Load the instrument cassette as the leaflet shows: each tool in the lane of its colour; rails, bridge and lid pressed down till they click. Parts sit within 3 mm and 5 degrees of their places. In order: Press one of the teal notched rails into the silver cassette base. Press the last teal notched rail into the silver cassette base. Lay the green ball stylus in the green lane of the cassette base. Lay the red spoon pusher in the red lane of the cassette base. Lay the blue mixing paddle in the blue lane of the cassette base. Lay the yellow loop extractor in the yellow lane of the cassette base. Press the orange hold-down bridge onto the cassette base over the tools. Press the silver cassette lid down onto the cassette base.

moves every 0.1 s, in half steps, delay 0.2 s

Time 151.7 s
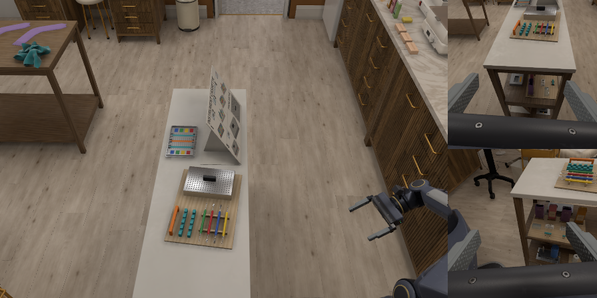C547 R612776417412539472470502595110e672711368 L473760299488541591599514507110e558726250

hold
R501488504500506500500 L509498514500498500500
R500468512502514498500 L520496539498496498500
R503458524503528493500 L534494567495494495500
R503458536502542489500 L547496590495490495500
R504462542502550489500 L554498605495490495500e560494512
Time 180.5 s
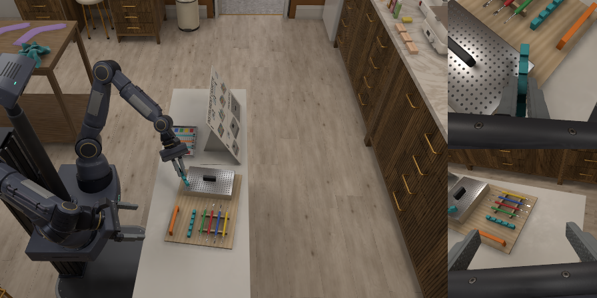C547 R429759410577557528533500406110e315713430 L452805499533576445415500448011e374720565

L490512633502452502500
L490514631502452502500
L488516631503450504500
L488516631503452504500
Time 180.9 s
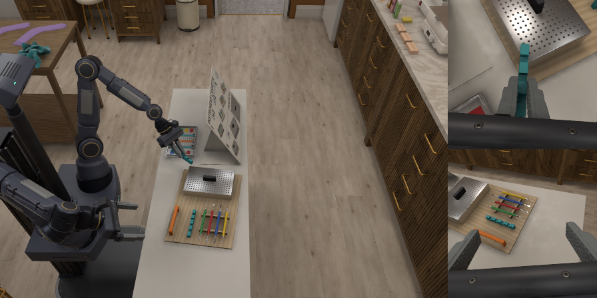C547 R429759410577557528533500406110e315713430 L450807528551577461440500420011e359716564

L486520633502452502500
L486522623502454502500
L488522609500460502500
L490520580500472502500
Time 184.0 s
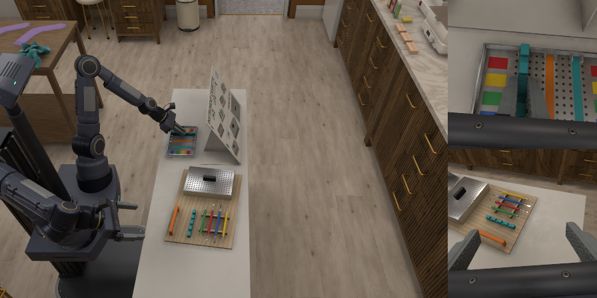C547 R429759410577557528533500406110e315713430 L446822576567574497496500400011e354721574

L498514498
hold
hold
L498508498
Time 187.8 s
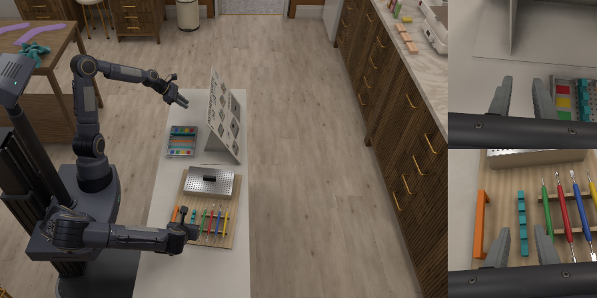C547 R462808438510571570599500486030e387733385 L450802607571571498497500400025e351720573

R498498498
hold
R498498498
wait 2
R500516520
R502536540
R504548548e533524501
R504548542
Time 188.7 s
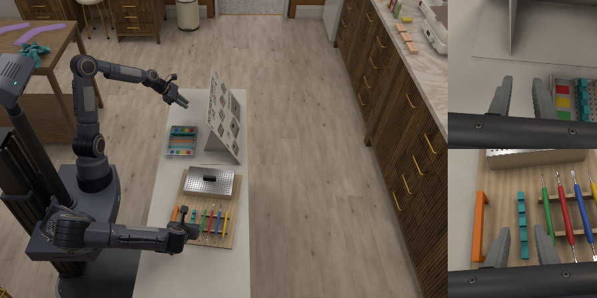C547 R462811441510571570599500486030e388733385 L450802606571571498497500400025e351720573

R502542528
R499530515
R497516505
R498504500
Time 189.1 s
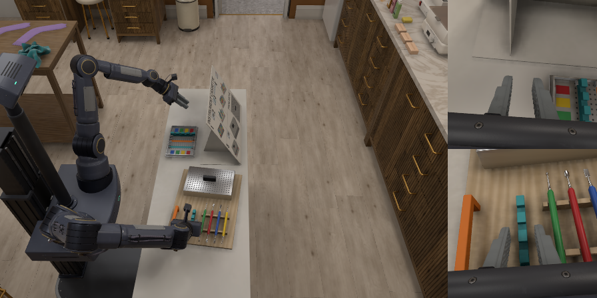C547 R464821448510571570599500486030e394738385 L450802607571571498497500400025e351720573

hold
hold
R498498498500500500470
hold
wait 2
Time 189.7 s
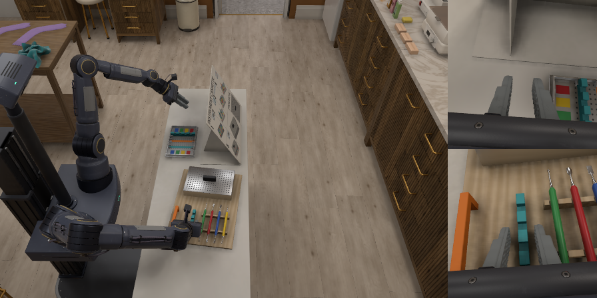C547 R463822449510571570599500486030e395739385 L450802607571571498497500400025e351720573

hold
hold
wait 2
R499470504
R497442517504506499500
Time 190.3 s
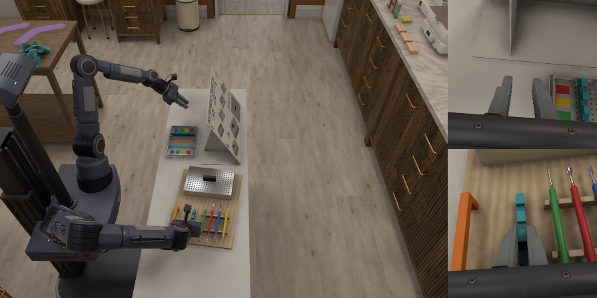C547 R463822449510571570599500486011e395739385 L450802607571571498497500400025e351720573

R492430553509520496500
R487438588517532494500
R484452613519542494500
R482470624519548494500
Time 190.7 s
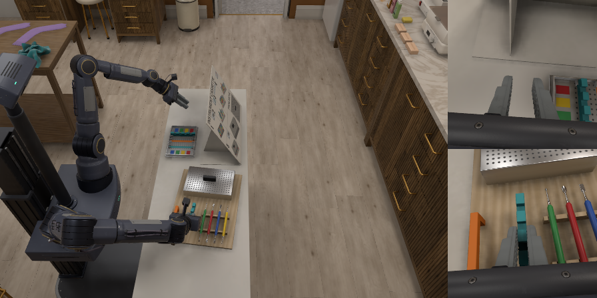C547 R463812454515568571598500480011e391733387 L450802606571571498497500400025e351720573

R483484626515550493500
R481494624509550494500
R480500621505550495500
R480504621504550497500e555500609
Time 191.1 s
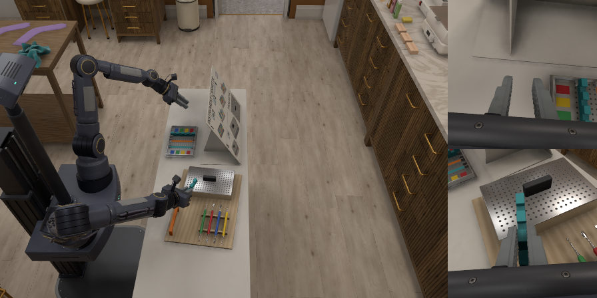C547 R460805480542558570586500448011e389728393 L450802607571571498497500400025e351720573

R479508619500548500500
R478512621496550503500
R475516617495550507500
R473520616494548509500
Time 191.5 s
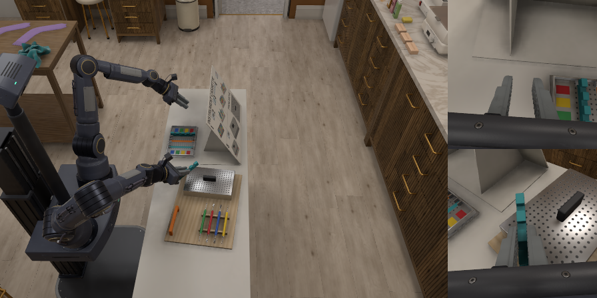C547 R456806506565555551561501421011e399728415 L450802607571571498497500400025e351720573

R473522616493548514500
R470522614494548520500
R469522606496544521500
R472522593498538521500
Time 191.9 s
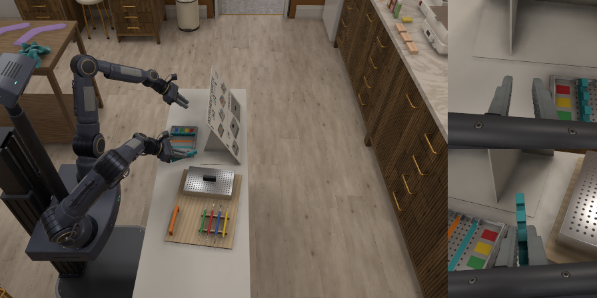C547 R451810532575563522528500404011e403734451 L450802607571571498497500400025e351720573

R478518570500528518500
R485510546500518512500
R494502522501510504500
hold
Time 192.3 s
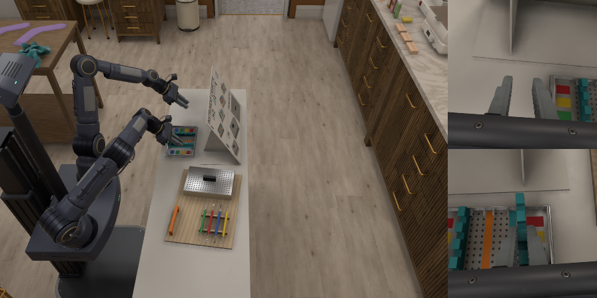C547 R446816552567575499500499400011e399749478 L450802607571571498497500400025e351720573

R500498498502500500500
hold
hold
R498506498
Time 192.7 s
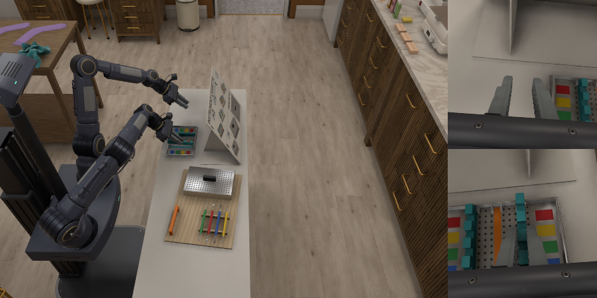C547 R445816556565576497495500400011e398752482 L450802607571571498497500400025e351720573

R496514499
R498516498502498500500
R500510498
R504504497
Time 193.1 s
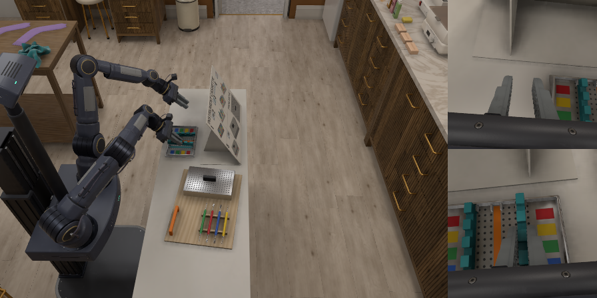C547 R445818556565576497495500400011e398753482 L450802607571571498497500400025e351720573

R504502497
R502502498499500496500
R500502498500500492500
R500504498500500490500
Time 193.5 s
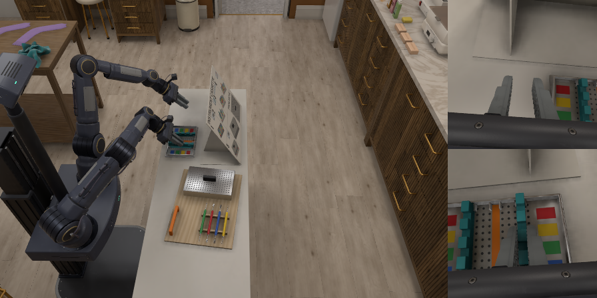C547 R446820555565576498496501400011e399753481 L450802607571571498497500400025e351720573

R498506498500500490500
R498510498
R498514498500500498500
R498516498
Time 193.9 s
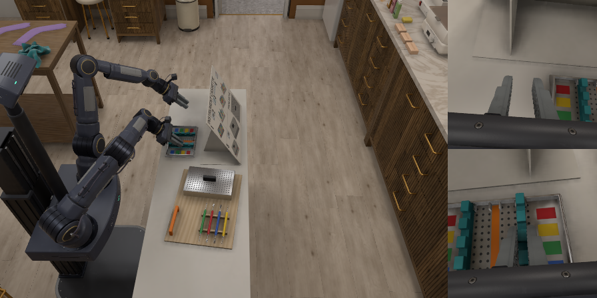C547 R445821556570571498496501400011e397753483 L450802607571571498497500400025e351720573

R498514498
hold
hold
R500508498
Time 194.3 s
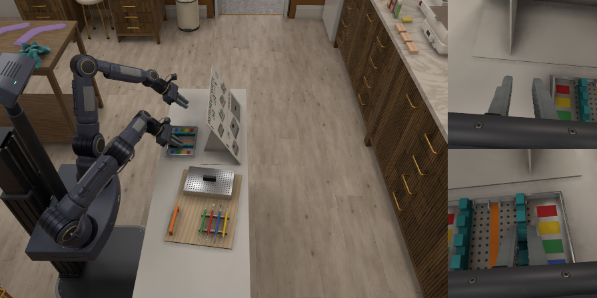C547 R445822556571570498496501400011e397754484 L450802607571571498497500400025e351720573

R500502498
R500500498
hold
hold
R500500498500500502514
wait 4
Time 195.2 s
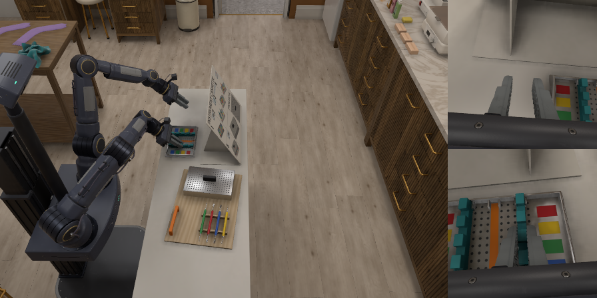C547 R445822556571570497496500400011e397754484 L450802607571571498497500400025e351720573

hold
hold
hold
R491472494500498498500
R488448482502494498500
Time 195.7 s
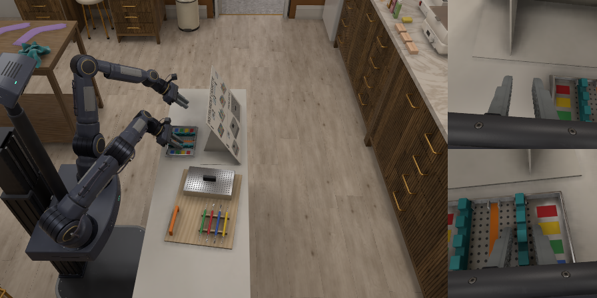C547 R445822556570571497496500400025e397754484 L450802607571571498497500400025e351720573

R500446449501482494500
R519456412500468490500
R529468390502462489500e533428361
R529476384502460491500
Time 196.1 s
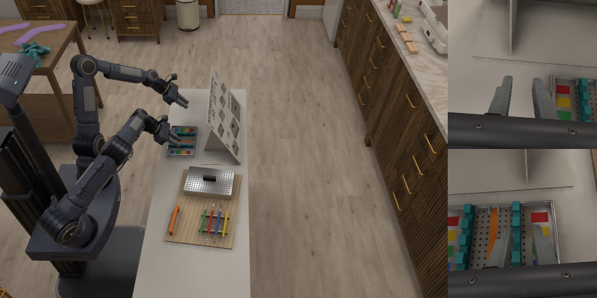C547 R445814551572569502503501400025e398746476 L450802607571571498497500400025e351720573

R531484381500458492500
R529488382501456494500
R529492384501458496500
R530492379502458498500
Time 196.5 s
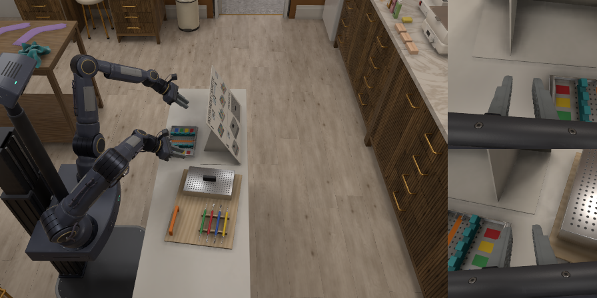C547 R452809526573563526533500405025e403731444 L450802607571571498497500400025e351720573

R528494380502456500500
R527494384500458500500
R530496379500456500500
R530496386500458500500
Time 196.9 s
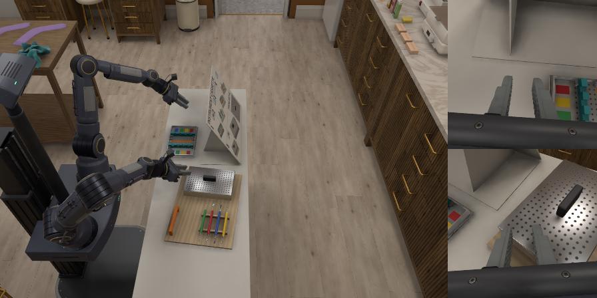C547 R458807501563561548561500421025e397726414 L450802607571571498497500400025e351720573

R530494379498458500500e471486490
R527496380496456503500
R526502378493456506500
R527502380493458506500
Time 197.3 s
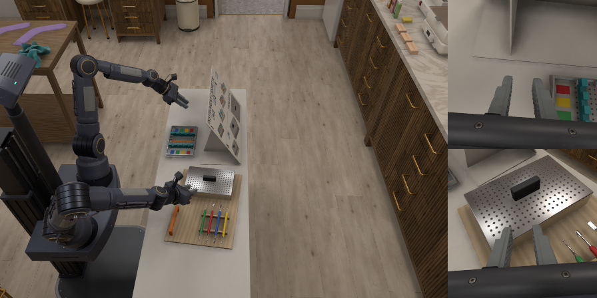C547 R465806475545562565583499444025e386721405 L450802607571571498497500400025e351720573

R524502389493460504500
R522502398492464502500
R515502425492474502500
R509502453494484501500
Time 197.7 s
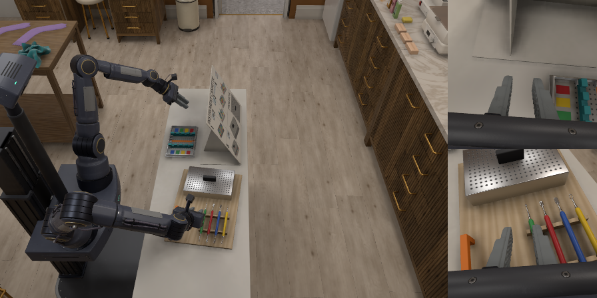C547 R471807449521566572596500472025e392727400 L450802607571571498497500400025e351720573

R504500479498492500500
hold
R498498500
hold
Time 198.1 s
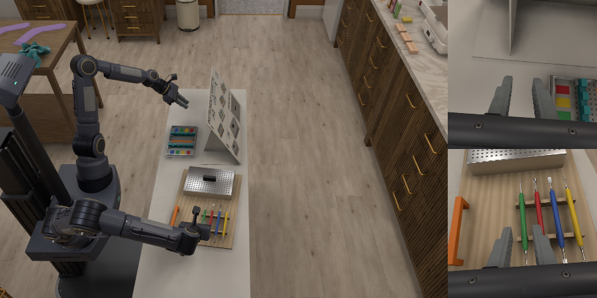C547 R473807438510569571599500486025e397732398 L450802606571571498497500400025e351720573

hold
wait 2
R498498502
hold
hold
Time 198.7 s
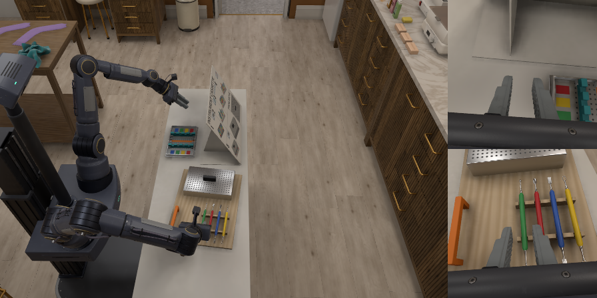C547 R473807438510569571599500486025e397732398 L450802607571571498497500400025e351720573

hold
R500512512500500500495
R504524530
R504532540
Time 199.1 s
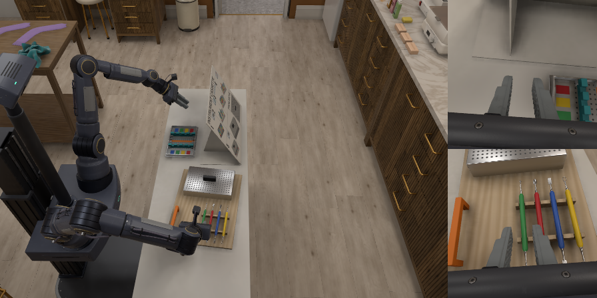C547 R473807438510569571599500486025e397732398 L450802607571571498497500400025e351720573

R504534542500500500505
R504536538
R501534526
R499528515
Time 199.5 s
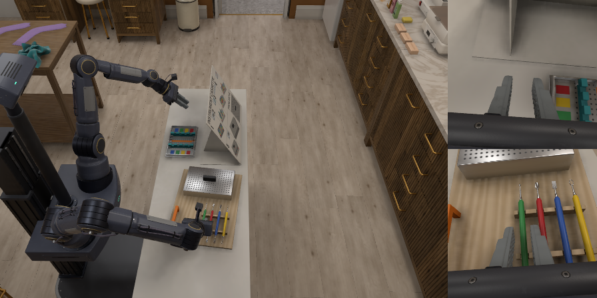C547 R475815447510569571599500486020e401734400 L450802607571571498497500400025e351720573

R499520506
hold
R498502498
hold
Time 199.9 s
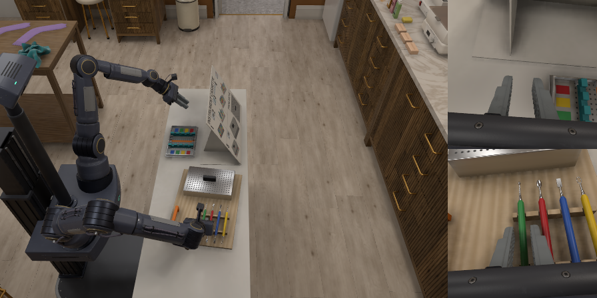C547 R475821450510569571599500486020e404737401 L450802607571571498497500400025e351720573

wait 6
R498500498500500500480
hold
hold
R500498498
hold
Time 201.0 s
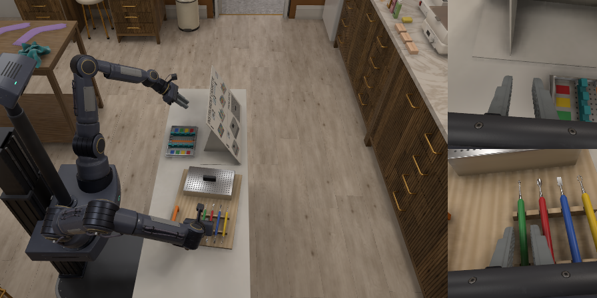C547 R475821450510570571599500486018e404737401 L450802607571571498497500400025e351720573

hold
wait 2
R491474504
R481452516
R468452552500498500500
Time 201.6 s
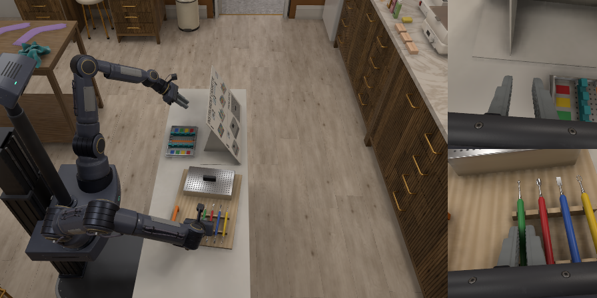C547 R475821450510570571599500486008e404737401 L450802607571571498497500400025e351720573

R460462586500496500500
R458474606
R458482615500498500500
R459488619500496500500
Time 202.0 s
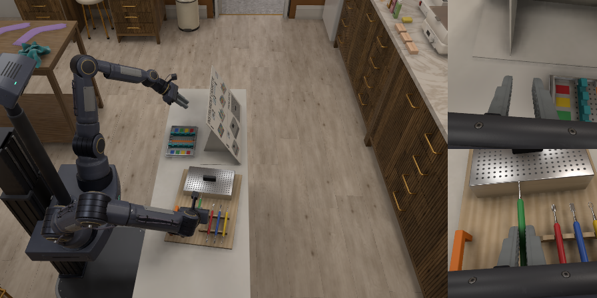C547 R470813458509570571599500487008e398730405 L450802606571571498497500400025e351720573

R464492615
R465496617502498500500
R465498617502498500500
R465500619
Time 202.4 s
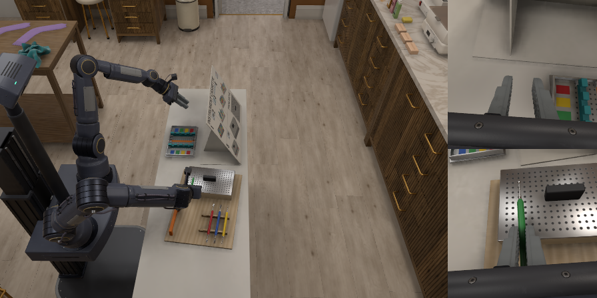C547 R461809486508570571599500489008e397726415 L450802607571571498497500400025e351720573

R467502619500496500500
R467502617
R468504615
R467506619502498498500
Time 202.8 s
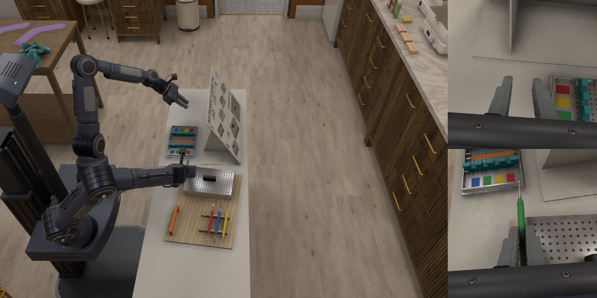C547 R454810513506570571600500492008e400727428 L450802607571571498497500400025e351720573

R471508616
R471508616502498500500
R469510617500496500500
R473512606
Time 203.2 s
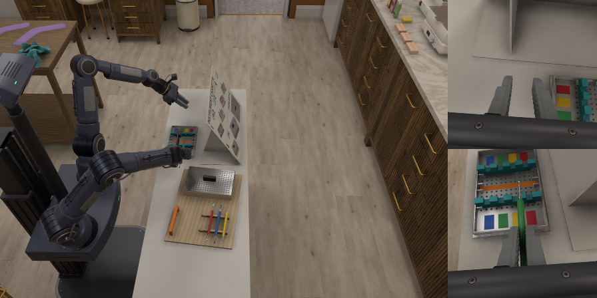C547 R448812538505570572600500493008e401730446 L450802607571571498497500400025e351720573

R476514595
R485512564502500500500
R490512539
R495506515
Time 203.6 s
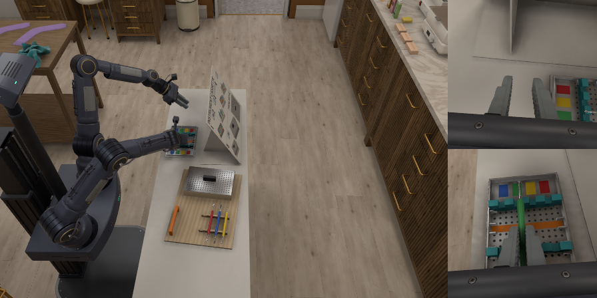C547 R442815562503570571600500495008e399737464 L450802607571571498497500400025e351720573

R497500505
hold
hold
R499506496502498498500
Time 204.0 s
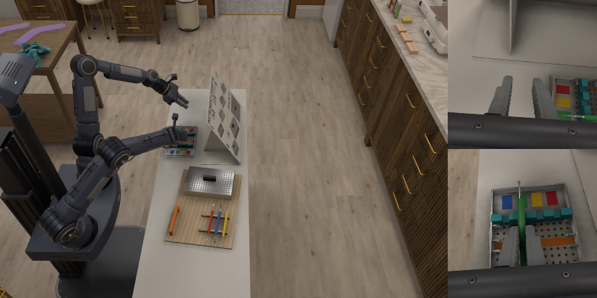C547 R441817568503569572600500495008e399739469 L450802607571571498497500400025e351720573

R501512494
R501514494
R500512498
R498514498
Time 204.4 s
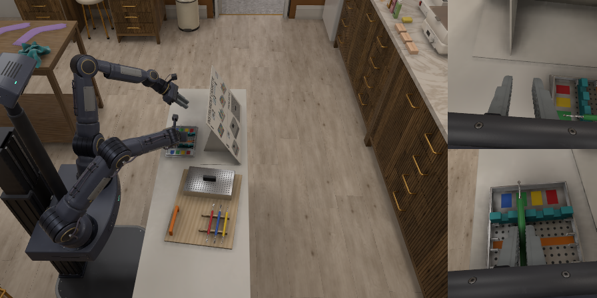C547 R441818568503569572600499496008e400740468 L450802607571571498497500400025e351720573

R500510498
R500504498
hold
hold
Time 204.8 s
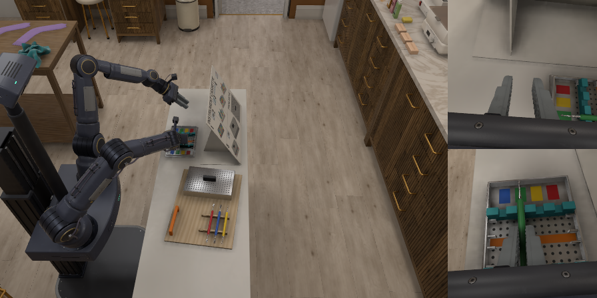C547 R441821568503569572600499496008e401742468 L450802607571571498497500400025e351720573

R498500498500500500515
R498500498502500500514
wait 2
R498502498500500500500
R498498498
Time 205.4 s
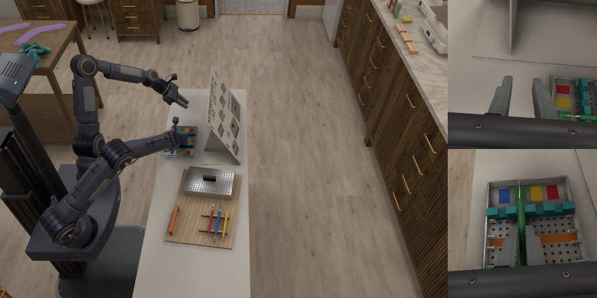C547 R441821568503569573600499496009e401742468 L450802607571571498497500400025e351720573

hold
hold
hold
R500474488
R501452473
